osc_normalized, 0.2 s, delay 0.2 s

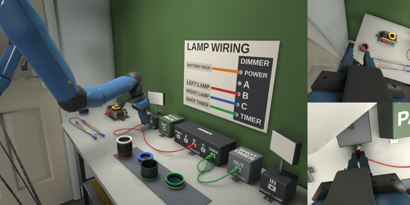R 602 -231 46, 23 -8 -97, -34 -94 0, 11. L 483 317 276, 70 -14 -70, -20 -98 0, 30. Base. Camera -183 -865 448, 77 57 -29, 59 -81 -2

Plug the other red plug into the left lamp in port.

[0.021, -0.008, -0.002, 0.000, 0.000, 0.000, 1.00, 0.000, 0.000, 0.000, 0.000, 0.000, 0.000, 0.36, 0.000, 0.000, 0.000]
